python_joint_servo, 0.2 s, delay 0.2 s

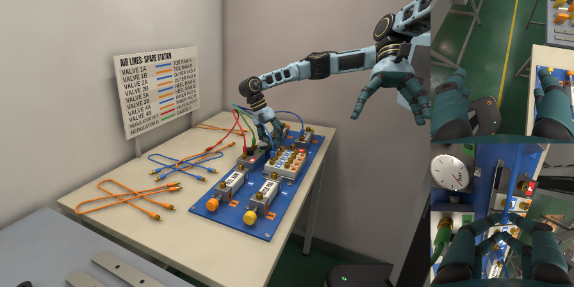R joints 80 20 -91 47 -70 97 42, 520 -138 100, -42 22 -88, -86 21 47, 9, tips 19 -9 130, 19 16 131, -19 4 130, -19 -6 130. L joints 143 30 -117 131 -70 102 64, 346 202 311, 22 60 -77, 94 -35 0, 112, tips 19 66 131, 19 -66 131, -19 -66 131, -19 66 131. Torso joints 768. Base. Camera 731 776 495, 1 -92 -40, -100 -1 -2
right.servo_j([1.396, 0.347, -1.593, 0.827, -1.227, 1.685, 0.740])
right.gripper.move(0.009)
right.move_thumb(0.019, -0.009, 0.130)
right.move_index(0.019, 0.016, 0.131)
right.move_middle(-0.019, 0.004, 0.130)
right.move_ring(-0.019, -0.006, 0.130)
left.servo_j([2.488, 0.516, -2.044, 2.294, -1.221, 1.782, 1.120])
left.gripper.move(0.112)
left.move_thumb(0.019, 0.066, 0.131)
left.move_index(0.019, -0.066, 0.131)
left.move_middle(-0.019, -0.066, 0.131)
left.move_ring(-0.019, 0.066, 0.131)
torso.move(0.768)
base.move(0.000, 0.000, 0.000)

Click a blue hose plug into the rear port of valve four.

right.servo_j([1.520, 0.256, -1.764, 1.050, -1.459, 1.752, 0.790])
right.gripper.move(0.000)
right.move_thumb(0.019, 0.012, 0.119)
right.move_index(0.019, -0.017, 0.112)
right.move_middle(-0.019, -0.026, 0.108)
right.move_ring(-0.019, 0.023, 0.110)
